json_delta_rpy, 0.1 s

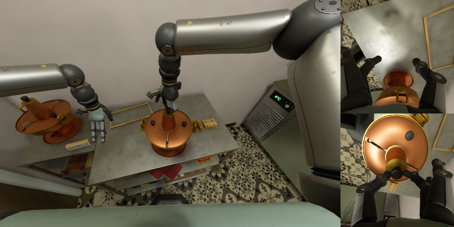R 519 -2 321, 2 3 -100, 85 52 3, 26, tips 0 -23 144, 23 81 144, 0 20 146, -23 78 145. L 507 338 206, -1 -1 -100, 100 -7 -1, 71, tips 0 45 145, 23 -101 131, 0 -44 147, -23 -101 131. Base. Head -1 49. Camera 134 0 725, 66 -2 -75, -2 -100 0

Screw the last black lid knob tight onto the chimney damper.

{"right": {"position": {"x": -0.2, "y": -0.1, "z": 2.6}, "grip": 0.35, "thumb": {"thumb_x": 0.0, "thumb_y": -6.0, "thumb_z": 0.0}, "index": {"index_x": 0.0, "index_y": 7.7, "index_z": -5.1}, "middle": {"middle_x": 0.0, "middle_y": 4.7, "middle_z": 0.0}, "ring": {"ring_x": 0.0, "ring_y": 8.2, "ring_z": -4.6}}, "left": {"grip": 0.58}}
